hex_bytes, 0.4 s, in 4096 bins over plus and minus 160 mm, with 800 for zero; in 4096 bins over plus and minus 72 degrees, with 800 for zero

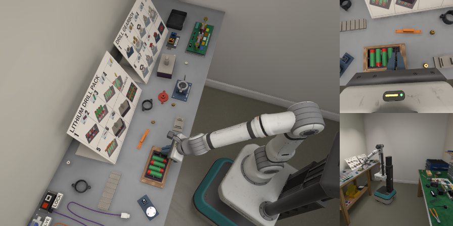R 27 1098 411, -58 80 18, 29 0 96, 4. Camera 1187, 4 88 48, 100 -5 0

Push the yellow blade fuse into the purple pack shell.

8C280591A800800800FFF
